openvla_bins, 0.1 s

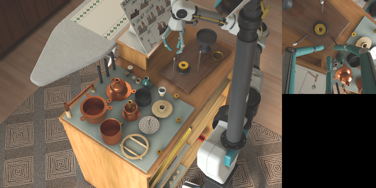R 171 -222 1887, 1 66 75, -58 62 -53, 32, tips 0 -24 198, 19 11 198, -19 11 198. Base. Camera 1615, -4 -58 -81

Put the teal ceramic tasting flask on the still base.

113 137 128 131 130 131 49 128 128 128 128 128 128 128 128 128 128 128 128
